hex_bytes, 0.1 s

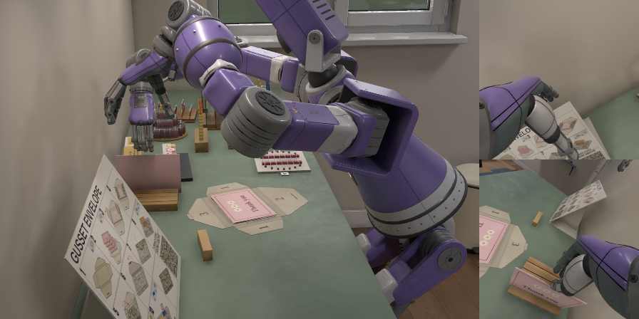R -248 570 1525, 3 100 8, 0 8 -100, 12, tips 15 33 124, 21 61 126, 5 60 126, -13 61 122. L -206 377 1186, 0 100 0, 99 0 13, 96, tips 15 12 123, 21 -106 124, 4 -106 125, -13 -107 122. Base. Camera 730, 0 37 93, 100 1 0

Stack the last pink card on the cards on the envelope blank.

7E27ED8037EB7E87E5DE8800800800800800800800800800800800800800800800800800800000800800800800800800800800800800800800800800800
